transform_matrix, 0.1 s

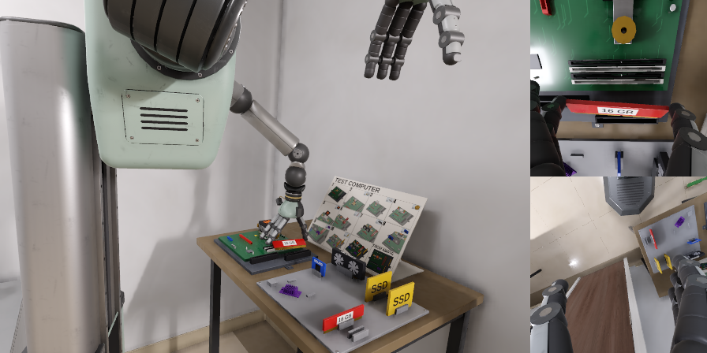R 386 -143 574, 0 0 -100, 0 100 0, 126, tips 0 -75 145, 23 74 147, 0 74 147, -23 74 147. L 415 485 62, -4 3 -100, 97 25 -4, 126, tips 0 75 145, 23 -95 135, 0 -73 146, -23 -95 136. Base. Camera 91 -561 482, 21 96 -18, 98 -20 5
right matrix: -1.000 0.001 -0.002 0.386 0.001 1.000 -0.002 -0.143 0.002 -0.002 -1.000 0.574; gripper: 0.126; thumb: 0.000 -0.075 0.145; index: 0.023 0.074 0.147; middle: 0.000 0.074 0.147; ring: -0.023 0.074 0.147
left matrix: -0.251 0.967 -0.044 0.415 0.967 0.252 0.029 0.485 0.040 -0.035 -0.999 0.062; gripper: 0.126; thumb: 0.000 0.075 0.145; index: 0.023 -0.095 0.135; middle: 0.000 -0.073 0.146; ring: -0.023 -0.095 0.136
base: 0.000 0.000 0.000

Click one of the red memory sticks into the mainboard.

right matrix: -1.000 0.001 -0.003 0.385 0.001 1.000 -0.001 -0.143 0.003 -0.001 -1.000 0.574
left matrix: -0.281 0.959 -0.044 0.415 0.957 0.283 0.065 0.483 0.075 -0.024 -0.997 0.064; gripper: 0.115; thumb: 0.000 0.071 0.146; middle: 0.000 -0.069 0.148; ring: -0.023 -0.098 0.132
